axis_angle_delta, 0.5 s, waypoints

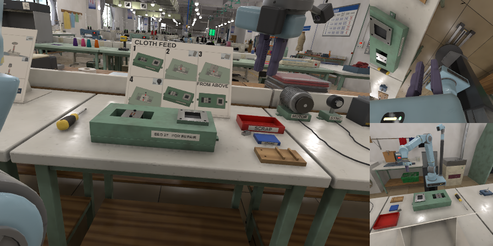R 349 -313 258, 20 -1 -98, -73 -67 -14, 15. Base. Camera -56 -173 298, 93 -1 -36, 3 -100 8

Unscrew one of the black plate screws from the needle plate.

position: 13.8 14.7 -0.3; rotation: 0.08 0.57 -0.82 8.5
